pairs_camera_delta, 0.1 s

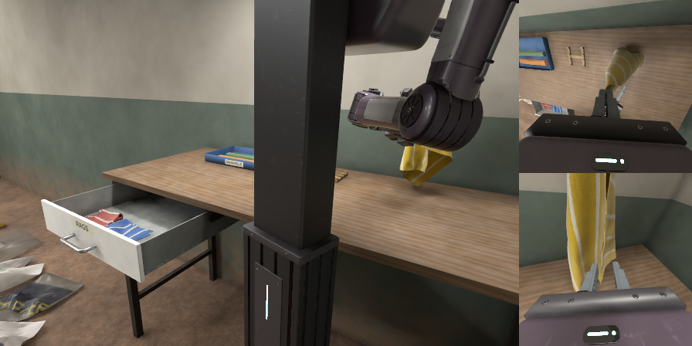R 491 -97 904, 79 27 55, 57 3 -82, 26. L 524 -315 899, -25 88 40, 75 44 -50, 2. Base. Camera 1202, 0 -96 -28

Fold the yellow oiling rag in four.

R: position x=+8 y=+2 z=+5 | L: position x=+0 y=+0 z=+0 grip=-2
